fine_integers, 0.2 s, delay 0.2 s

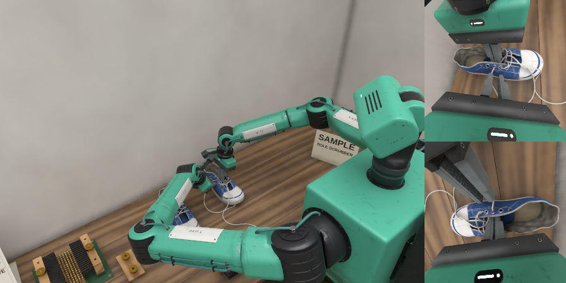R 697 -1 67, 1 15 -99, 100 -1 1, 2. L 687 60 84, 24 -63 -74, -95 2 -32, 12. Base. Camera -200 650 1073, 67 -46 -59, -58 -81 -3
69708,-70,6685,-21553,-21367,-1688,169,68734,5988,8407,17889,-20445,9833,1228,0,0,0

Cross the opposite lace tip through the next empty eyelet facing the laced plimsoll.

69723,-294,6619,-22595,-22246,324,0,68939,7988,8861,17029,-19276,9845,1228,2,-1,5
